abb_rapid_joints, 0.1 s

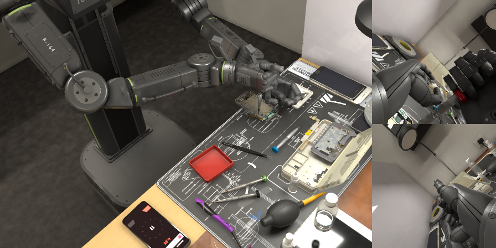R joints 44 4 -83 77 123 45 13, 554 184 162, 40 91 4, 91 -40 4, 0, tips 46 84 65, 19 39 48, 4 38 45, -11 35 39, -24 36 53. L joints 5 14 -13 85 132 -7 -29, 591 139 82, 58 -82 0, -82 -58 0, 11, tips 15 -22 90, 14 -57 92, 5 -36 62, -8 -34 56, -18 -33 50. Torso joints 706. Base. Camera 937 -415 763, -53 39 -75, 69 72 -11
T_ROB_R: MoveAbsJ [44.4,4.4,-82.6,77.2,123.1,44.5,13.1], vmax, fine, tool0;
T_ROB_R: g_MoveTo 0.0;
T_ROB_R: Set_thumb [45.6,84.4,65.4];
T_ROB_R: Set_index [18.8,39.2,47.5];
T_ROB_R: Set_middle [4.2,37.7,45.1];
T_ROB_R: Set_ring [-10.5,35.2,38.9];
T_ROB_R: Set_little [-23.6,36.1,53.1];
T_ROB_L: MoveAbsJ [4.9,13.6,-13.1,84.7,132.4,-7.3,-28.6], vmax, fine, tool0;
T_ROB_L: g_MoveTo 11.5;
T_ROB_L: Set_thumb [14.7,-22.2,90.4];
T_ROB_L: Set_index [14.4,-56.6,91.6];
T_ROB_L: Set_middle [5.2,-36.0,62.1];
T_ROB_L: Set_ring [-8.4,-33.7,55.5];
T_ROB_L: Set_little [-18.1,-33.0,50.2];
Set_torso [706.0];
Set_base [0.0,0.0,0.0];

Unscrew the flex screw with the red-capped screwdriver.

T_ROB_R: MoveAbsJ [44.5,4.8,-82.4,78.1,123.7,44.6,12.4], vmax, fine, tool0;
T_ROB_R: Set_index [18.9,40.8,46.6];
T_ROB_R: Set_middle [4.2,39.8,44.7];
T_ROB_R: Set_ring [-10.6,36.5,38.3];
T_ROB_R: Set_little [-23.9,37.1,53.2];
T_ROB_L: g_MoveTo 11.3;
T_ROB_L: Set_thumb [14.3,-21.7,90.2];
T_ROB_L: Set_index [14.6,-56.2,91.7];
T_ROB_L: Set_middle [5.2,-36.2,61.7];
T_ROB_L: Set_ring [-8.4,-33.6,55.5];
T_ROB_L: Set_little [-17.7,-33.0,49.6];
Set_base [0.1,0.0,0.0];
